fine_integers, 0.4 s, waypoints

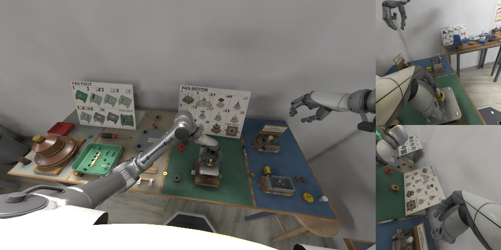R 542 -388 328, 26 -8 -96, 71 69 14, 24, tips 15 30 134, 25 70 135, 7 71 135, -11 44 71. L 387 -59 139, -41 -9 -91, -15 99 -3, 10, tips 17 -31 122, 18 -69 123, 7 -47 72, -11 -45 64. Base. Head 7 49. Camera 132 8 682, 65 9 -75, 13 -99 0
54182,-38770,32806,11437,26257,518,2406,1520,3026,13435,2543,7041,13507,672,7063,13520,-1065,4361,7084,38737,-5863,13869,1971,-27061,871,1029,1658,-3139,12152,1803,-6860,12348,660,-4715,7219,-1065,-4484,6369,0,0,0,1290,8498

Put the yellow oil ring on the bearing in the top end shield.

54199,-38770,32795,11436,26259,503,2457,1505,3001,13424,2542,6996,13508,674,7053,13460,-1067,4363,7050,38695,-5688,13504,1980,-27073,882,0,1559,-3537,12048,1825,-6517,12230,657,-4715,7251,-1063,-4486,6361,-9,-1,-1,1286,8498
